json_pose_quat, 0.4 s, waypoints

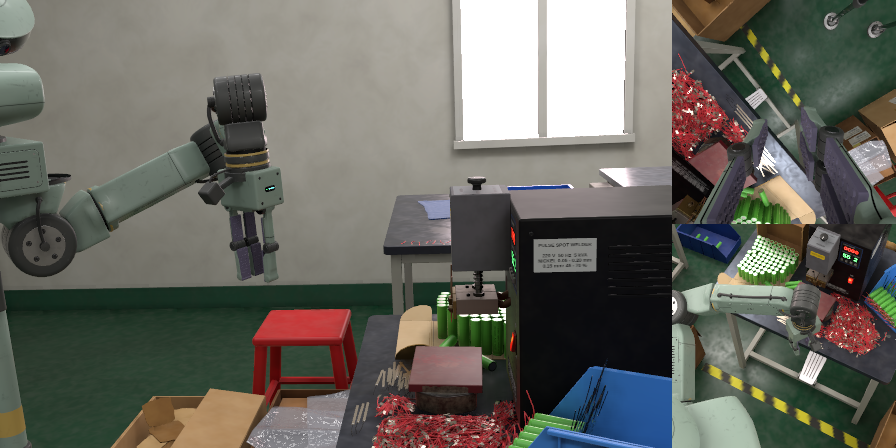R 421 -397 236, 4 0 -100, -16 99 -1, 33. Camera -158 -1353 529, 59 78 -21, 79 -61 -6
{"arm": {"position": [0.421, -0.397, 0.236], "rotation": [0.021, -0.078, 0.997, -0.003], "gripper": 0.033}}

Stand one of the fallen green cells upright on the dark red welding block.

{"arm": {"position": [0.580, -0.406, 0.186], "rotation": [0.039, -0.147, 0.988, 0.009], "gripper": 0.024}}
